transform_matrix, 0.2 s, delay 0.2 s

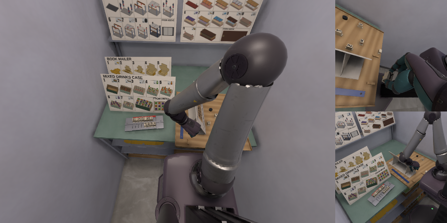R 297 34 192, 1 -3 -100, -33 -94 3, 9, tips 15 29 124, 15 63 125, 6 45 63, -10 42 56, -22 41 51. Base. Head 3 57. Camera 11 158 841, 54 3 -84, 5 -100 0
matrix: 0.944 -0.330 0.014 0.297 -0.329 -0.944 -0.035 0.034 0.025 0.028 -0.999 0.192; gripper: 0.009; thumb: 0.015 0.029 0.124; index: 0.015 0.063 0.125; middle: 0.006 0.045 0.063; ring: -0.010 0.042 0.056; little: -0.022 0.041 0.051
base: 0.000 0.000 0.000
head: 0.048 1.001

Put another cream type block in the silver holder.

matrix: 0.981 0.195 0.011 0.303 0.195 -0.980 -0.043 0.163 0.002 0.044 -0.999 0.183; gripper: 0.000; thumb: 0.017 0.046 0.119; index: 0.018 0.046 0.119; little: -0.021 0.041 0.051
